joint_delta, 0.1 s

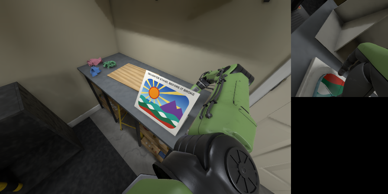R joints -63 100 45 82 11, 311 -631 44, 34 0 -94, -1 100 0, 30, tips 15 16 124, 16 78 126, 7 45 63, -10 43 55. Torso joints 661. Base. Head -40 45. Camera 124 -71 600, 54 -44 -72, -64 -77 0

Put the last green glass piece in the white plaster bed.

R503506483534509501t501499500m500499503r500499503 B500500500 E501500
